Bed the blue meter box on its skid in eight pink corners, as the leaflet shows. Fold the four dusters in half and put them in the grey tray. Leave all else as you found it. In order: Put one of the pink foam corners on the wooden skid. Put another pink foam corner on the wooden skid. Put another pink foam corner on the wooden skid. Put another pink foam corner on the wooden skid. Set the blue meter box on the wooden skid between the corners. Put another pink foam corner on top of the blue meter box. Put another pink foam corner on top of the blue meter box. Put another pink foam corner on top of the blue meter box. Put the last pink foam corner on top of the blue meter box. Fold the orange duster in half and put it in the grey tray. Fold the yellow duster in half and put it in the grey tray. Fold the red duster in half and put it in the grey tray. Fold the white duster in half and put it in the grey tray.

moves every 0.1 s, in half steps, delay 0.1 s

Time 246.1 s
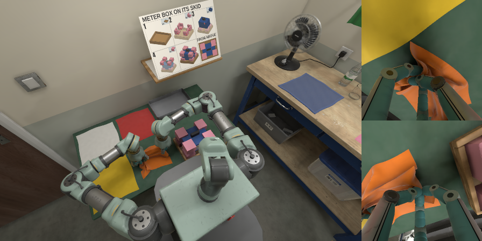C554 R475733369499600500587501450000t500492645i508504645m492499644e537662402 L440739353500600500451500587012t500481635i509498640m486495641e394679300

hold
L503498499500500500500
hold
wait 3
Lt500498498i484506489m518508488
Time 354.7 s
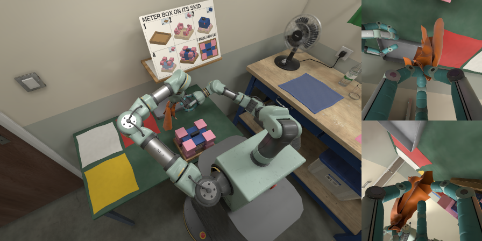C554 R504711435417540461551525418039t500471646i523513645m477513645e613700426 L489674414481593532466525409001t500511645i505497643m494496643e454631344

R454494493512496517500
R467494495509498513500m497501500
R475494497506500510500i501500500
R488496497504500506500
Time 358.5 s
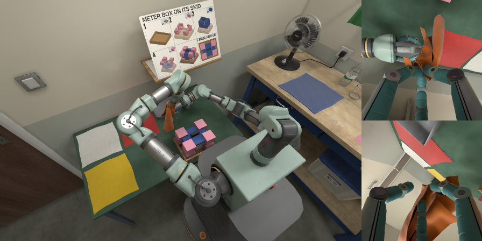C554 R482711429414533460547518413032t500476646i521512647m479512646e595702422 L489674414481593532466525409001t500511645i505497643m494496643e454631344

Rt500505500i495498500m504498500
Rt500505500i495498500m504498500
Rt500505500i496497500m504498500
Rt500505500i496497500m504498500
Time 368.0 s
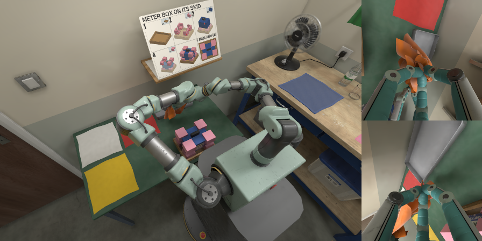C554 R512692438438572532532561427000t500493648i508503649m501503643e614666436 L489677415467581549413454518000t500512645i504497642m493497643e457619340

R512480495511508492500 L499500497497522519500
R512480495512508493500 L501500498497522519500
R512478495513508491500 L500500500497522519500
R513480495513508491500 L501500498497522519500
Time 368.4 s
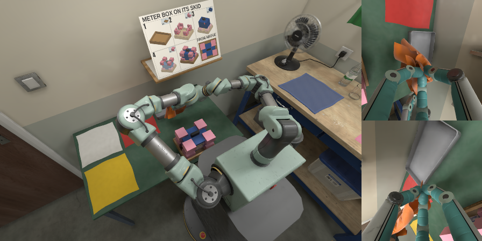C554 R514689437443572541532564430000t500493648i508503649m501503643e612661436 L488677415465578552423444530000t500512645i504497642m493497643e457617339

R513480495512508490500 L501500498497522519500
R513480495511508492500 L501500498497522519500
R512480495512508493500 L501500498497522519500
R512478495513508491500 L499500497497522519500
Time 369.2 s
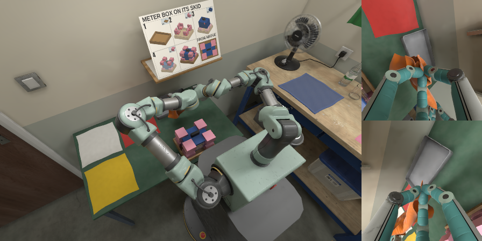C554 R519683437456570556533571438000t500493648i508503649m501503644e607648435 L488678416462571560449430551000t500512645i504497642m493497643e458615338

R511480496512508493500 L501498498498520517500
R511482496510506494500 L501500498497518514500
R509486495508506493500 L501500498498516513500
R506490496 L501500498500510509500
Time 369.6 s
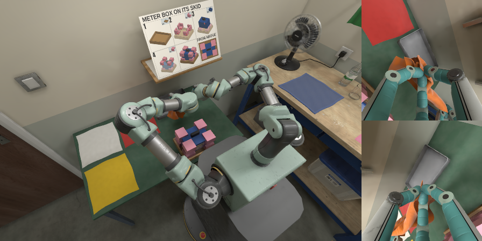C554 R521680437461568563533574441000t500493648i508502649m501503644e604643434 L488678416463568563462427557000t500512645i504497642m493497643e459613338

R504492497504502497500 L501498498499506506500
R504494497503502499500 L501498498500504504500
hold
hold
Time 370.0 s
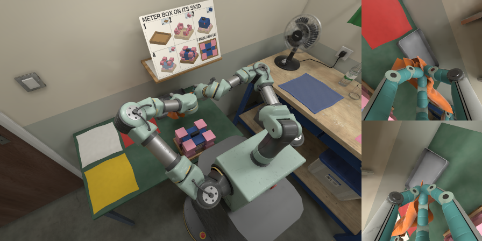C554 R521679437463567565533574442000t500493648i508502649m501503644e604641434 L488678416463567564466426558000t500512645i504497642m493497643e459613338

hold
hold
hold
hold
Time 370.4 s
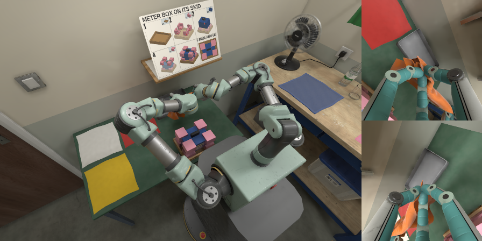C554 R521679437463567565533574442000t500493648i508502649m501503644e604641434 L488678416463567564466426558000t500512645i504497642m493497643e459613338

hold
hold
hold
hold
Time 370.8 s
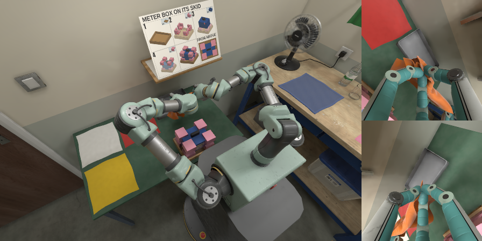C554 R521679437463567565533574442000t500493648i508502649m501503644e604641434 L488678416463567564466426558000t500512645i504497642m493497643e459613338

hold
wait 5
R504496500
R508496502
R510498503
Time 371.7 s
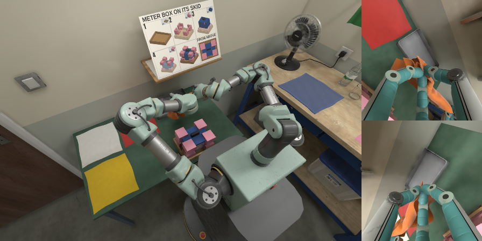C554 R522679437463567565533574442000t500493648i508502649m501503644e604641434 L488678416463567564466426558000t500512645i504497642m493497643e459613338

R512498503
R512498503
R510496503
R510496503
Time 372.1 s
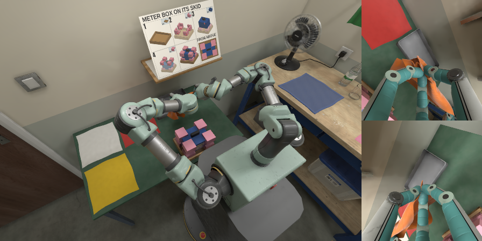C554 R523679438463567564533574442000t500493648i508502649m501503644e606641434 L488678416463567564466426558000t500512645i504497642m493497643e459613338

R510496503
R512498503
R512498503
R510498503
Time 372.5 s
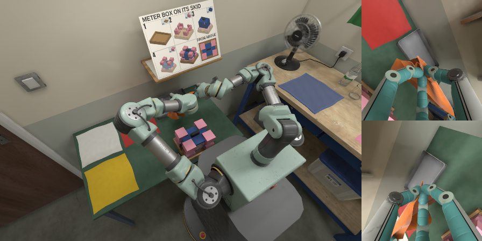C554 R525679439463567564533574442000t500493648i508502649m501503644e608642434 L488678416463567564466426558000t500512645i504497642m493497643e459613338

R510496503
R510496503
R512496503
R512498503
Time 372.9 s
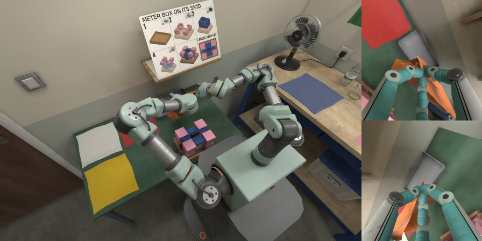C554 R527679440463567564533574442000t500493648i508502649m501503644e610642435 L488678416463567564466426558000t500512645i504497642m493497643e459613338

R512498503
R510498503
R512496503
R512496503
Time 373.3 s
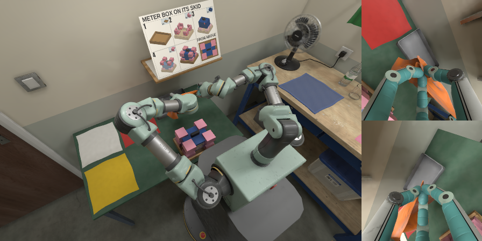C554 R528679441463567564533574442000t500493648i508502649m501503644e613643435 L488678416463567564467426558000t500512645i504497642m493497643e459613338

R512496503
hold
R499498497 L501498498
hold
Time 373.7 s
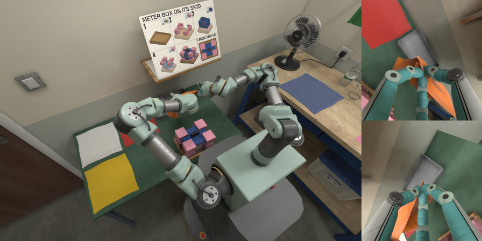C554 R530679442463567564533574442000t500493648i508502649m501503644e614643435 L488678416463567565467426558000t500512645i504497642m493497643e459613338

hold
hold
hold
hold
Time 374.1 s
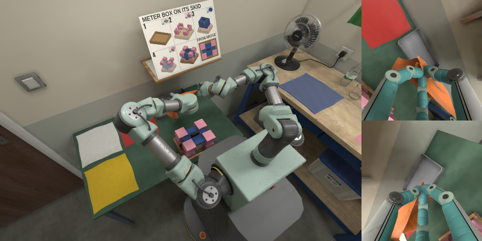C554 R529679442463567564533574442000t500493648i508502649m501503644e613643435 L488678417463567564467426558000t500512645i504497642m493497643e459613338

hold
hold
hold
hold
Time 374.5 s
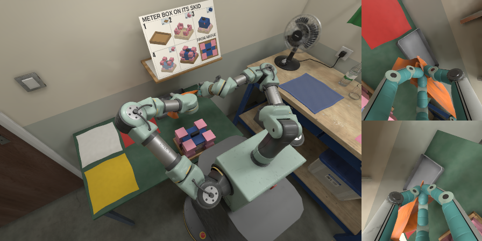C554 R529679442463567565533574442000t500493648i508502649m501503644e613643435 L488678417463567564467426558000t500512645i504497642m493497643e459613338

hold
hold
hold
hold
hold
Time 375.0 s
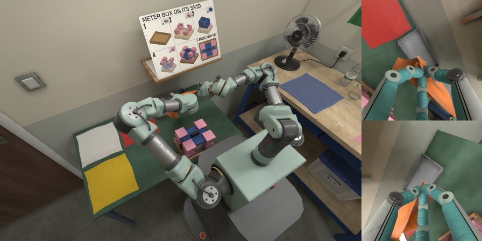C554 R529679442463567564533574442000t500493648i508502649m501503644e613643435 L488678417463567564467426558000t500512645i504497642m493497643e459613338

hold
hold
hold
hold
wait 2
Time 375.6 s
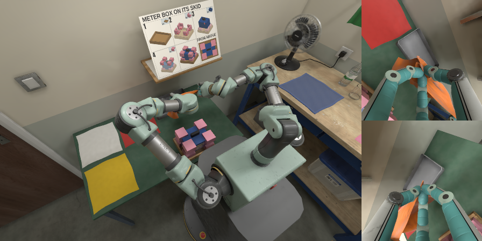C554 R529679442463567564533574442000t500493648i508502649m501503644e613643435 L488678417463567564467426558000t500512645i504497642m493497643e459613338

R500494496 L499498497499502497500
R498490495498500499500 L497502496499502493500
R496486494496500498500 L497504496499504488500
R493482492 L496508498499506484500
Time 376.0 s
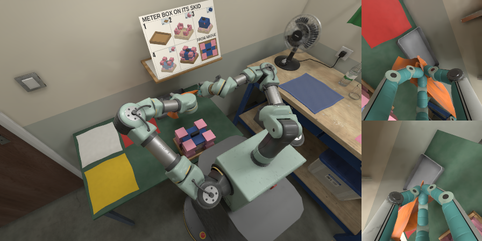C554 R529678441463568564533574441000t500493648i508503649m501503643e613642435 L488679416466569565465427559000t500512645i504497642m493497643e457614336

R492478489495500496500 L498510499497508479500
R492474489495500496500 L496512498497510474500
R492472489493500496500 L496514498498510472500
R490474488495500497500 L497514501498512472500
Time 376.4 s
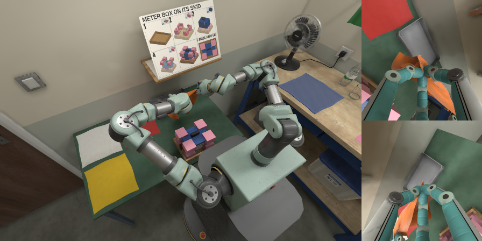C554 R527675440465571562535571439000t500493648i508503649m501503643e611637434 L488681417480573565458434562000t500512645i504497642m493497643e450621332

R490472488495500497500 L499514502498512472500
R490472488495498497500 L499514502498512472500
R490474488493498496500 L498514499498510472500
R490474488493500496500 L498514499497510474500
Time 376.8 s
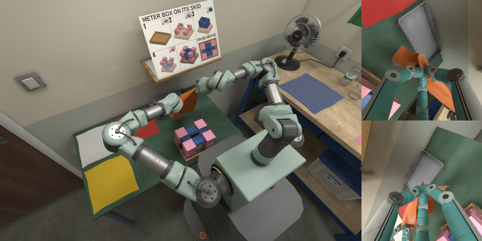C554 R525670438466573559537568436000t500493648i508502649m501503643e609633433 L488685417498576564452443566000t500512645i504497642m493497643e444630327

R490474488493500496500 L499514502497510474500
R490474488495500497500 L501514503497512474500
R490476488495500497500 L503512504497510474500i479513482m525513479
R488476488495500497500 L505512503495510473500
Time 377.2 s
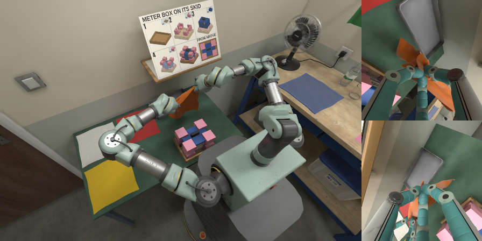C554 R523666436468576556538564434000t500493648i508502649m501503643e606629431 L488688418515577562448453571000t500512645i503497642m493497643e440637323

R487476489493500496500 L507510504493508472500
R487476489493500496500 L509510504493508472500
R488478488494500495500 L510508507493508472500e495530502
R488476488495500496500 L510510507493510474500
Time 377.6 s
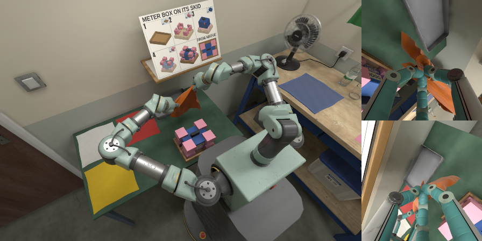C554 R520663434470580553540561431000t500493648i508502649m501503643e603625429 L490690419531575558444465575000t500512645i503497642m493497643e439643322

R488478488495500497500 L510508507493508474500
R486478487495500497500 L511508505493508474500
R486478487493500496500 L513510506493508472500
R486478489493500496500 L513510506493508472500
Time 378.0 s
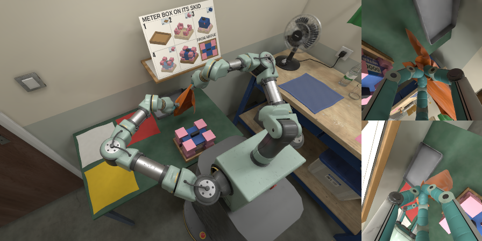C554 R518659432472582550541557429000t500493648i508502649m501503643e599622427 L492692420546571553443478580000t500512645i503497642m493497643e438649324

R486480489493500496500 L513510506491508473500
R486478489495500497500 L511510505491508473500
R486478487495500497500 L510510507493508474500
R488478488495500497500 L510510507494508475500
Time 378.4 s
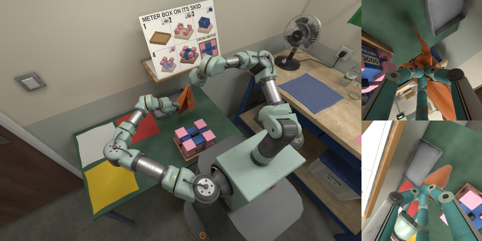C554 R515656430473585546542553427000t500493648i508502649m501503643e596619425 L494694421560565546445492583000t500512645i503497642m493497643e439656326

R490482488495500497500 L511508505494508479500
R493484492496500498500 L509506504495506482500
R495488493496500498500 L506504501495504487500
R498490495 L506502501497502492500
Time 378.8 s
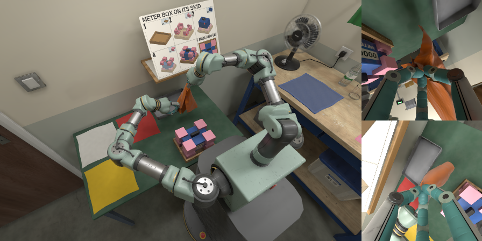C554 R513654429475586544543551425000t500493648i508502649m501503643e593617423 L495695422570558542448501585000t500512645i503497642m493497643e440661328

R500492496
hold
L503498499500500500500
hold
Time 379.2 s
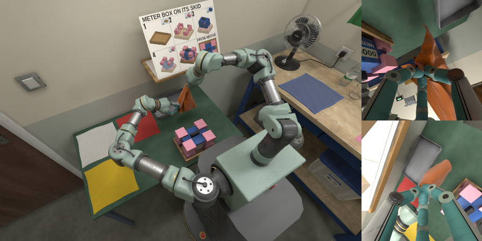C554 R512653428475587543543550425000t500493648i508502649m501503643e593616423 L496695422571557541448502586000t500512645i503497642m493497643e440662329

hold
hold
Lt500482488i483511485m521511483
Lt500499496i500501497m504501495
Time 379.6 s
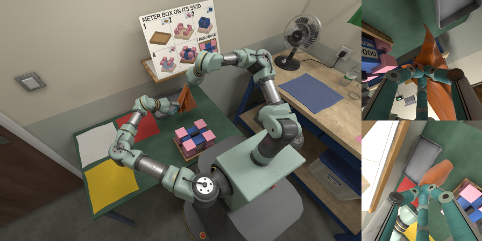C554 R512653429475587543543550425000t500493648i508502649m501503643e593616423 L495695422571557541449503586000t500512645i503497642m493497643e440662329

Lt500519501i522488504m483489502
Lt500526502i529484505m475484504
Lt500526503i529484505m472483504
Lt500512501i515491502m485491502
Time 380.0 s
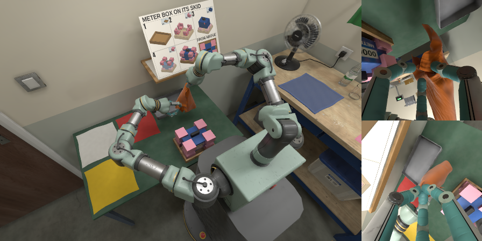C554 R512653428475587544543550425000t500493648i508502649m501503643e593616423 L495696422571557541449503586050t500535646i527484646m472484646e440662329

hold
Lt500499500
Lt500497499i496503499m504503499
Lt500493499i490506498m510506498
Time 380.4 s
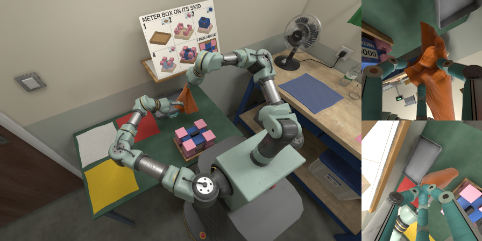C554 R512653428475587543543550425000t500493648i508502649m501503643e593616423 L495696422571557541448503586060t500538646i532481646m467481646e440662329

Lt500489498i486509496m514508496
Lt500502501i504498501m497498501
Li508495502
hold
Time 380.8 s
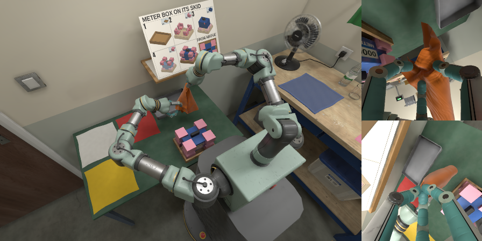C554 R512653428475587543543550425000t500493648i508502649m501503643e593616423 L495696422571557541449503586052t500535646i529484646m471483646e440662329

hold
hold
L504498500
hold
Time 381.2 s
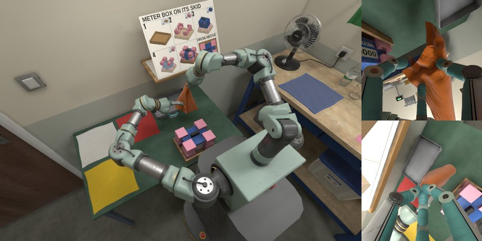C554 R512653428475587543543550425000t500493648i508502649m501503643e593616423 L495696422571557541449503586059t500538647i532481647m467481647e440662329

hold
hold
hold
L495498493501500498500
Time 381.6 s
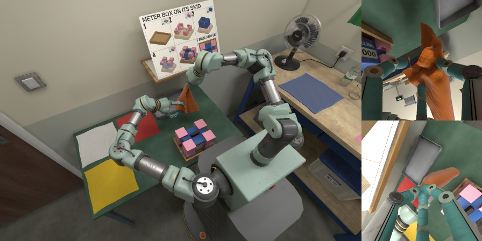C554 R512653428475587543543550425000t500493648i508502649m501503643e593616423 L496696423571557541449503586059t500538647i532481647m467481647e440662329

L486500489502500496500
L472502480503500495500
L463504475504500493500
L454506471504500491500
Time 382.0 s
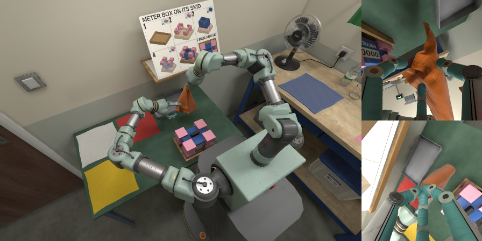C554 R512653428475587543543550425000t500493648i508502649m501503643e593616423 L491696420573555542449503586059t500538647i532481647m467481647e439664325

L454506471504500491500
L458506473504500491500
L463504475504500493500
L472504480504500493500
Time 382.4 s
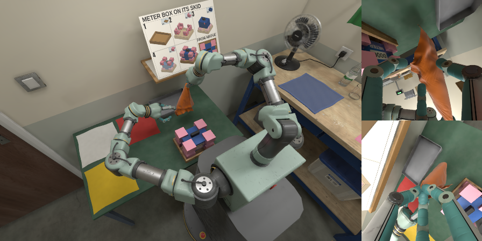C554 R512653428475587543543550425000t500493648i508502649m501503643e593616423 L483698415576549543449503586059t500538647i532481647m467481647e437668319

L478500485
L489500490
hold
hold
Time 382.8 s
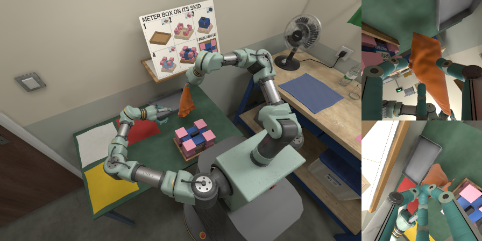C554 R512653428475587543543550425000t500493648i508502649m501503643e593616423 L480698413577547544449504586059t500538647i532481647m467481647e436669317

hold
hold
hold
L503496499
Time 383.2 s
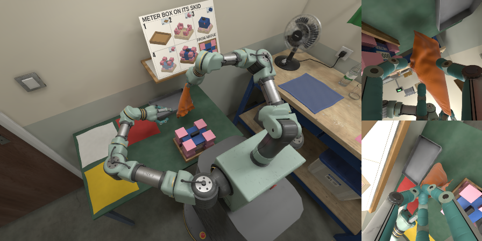C554 R512653428475587543543550425000t500493648i508502649m501503643e593616423 L480698413577547544449504586059t500538647i532481647m467481647e436669317

hold
hold
hold
hold
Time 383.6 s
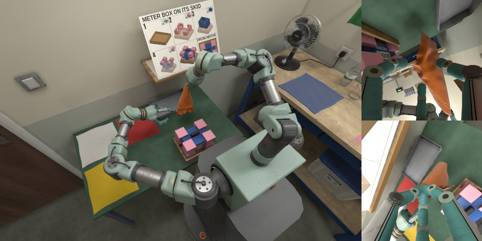C554 R512653428475587543543550425000t500493648i508502649m501503643e593616423 L480698413576547544449504586059t500538647i532481647m467481647e436669317

hold
hold
hold
hold
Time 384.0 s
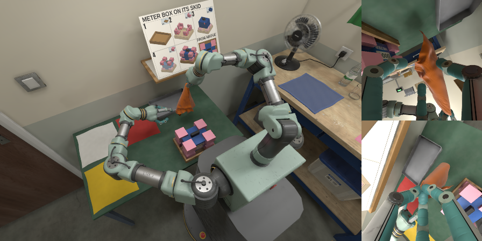C554 R512653428475587543543550425000t500493648i508502649m501503643e593616423 L480698413577547544449504586059t500538647i532481647m467481647e436669317

hold
hold
hold
hold
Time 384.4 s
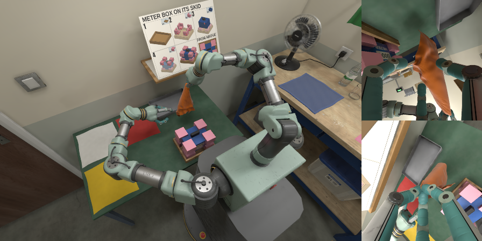C554 R512653428475587543543550425000t500493648i508502649m501503643e593616423 L480698413577547544449504586059t500538647i532481647m467481647e436669317

hold
hold
hold
hold
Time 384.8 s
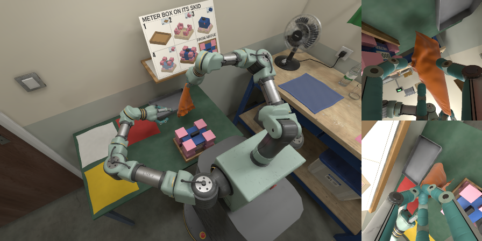C554 R512653428475587543543550425000t500493648i508502649m501503643e593616423 L480698413577547544449504586059t500538647i532481647m467481647e436669317

hold
hold
hold
hold
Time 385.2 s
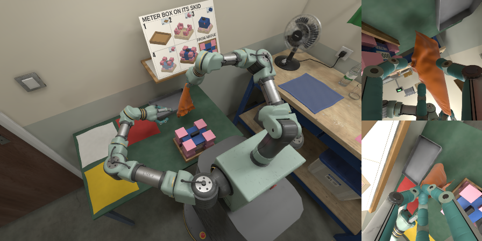C554 R512653428475587543543550425000t500493648i508502649m501503643e593616423 L480698413577547544449504586059t500538647i532481647m467481647e436669317

hold
hold
hold
hold
